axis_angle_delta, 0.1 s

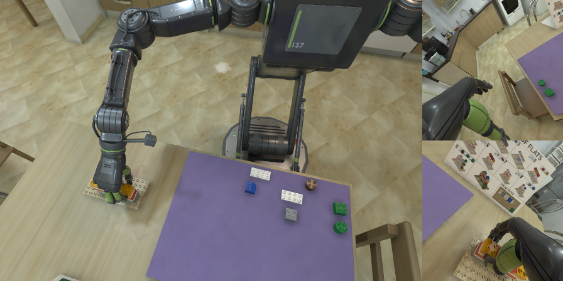R 526 -514 75, 0 1 -100, 99 -13 0, 29, tips 16 25 124, 23 69 125, 7 69 124, -10 43 56, -22 42 51. L 446 285 305, 0 0 -100, -100 0 0, 96, tips 15 12 123, 21 -106 124, 4 -106 125, -13 -107 122, -28 -104 102. Base. Camera 746 -232 738, -53 -7 -85, -11 99 -1

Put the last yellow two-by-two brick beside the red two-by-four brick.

right position: -0.1 -0.1 0.0; rotation: 0.23 -0.97 -0.01 0.2; gripper: 3.8; thumb: 0.0 -0.5 0.0; index: 0.0 0.6 0.0; middle: 0.0 0.6 0.0; ring: 0.0 0.0 0.1; little: 0.0 -0.1 0.2
left position: 0.1 -0.1 0.0
base: 0.0 0.0 0.0
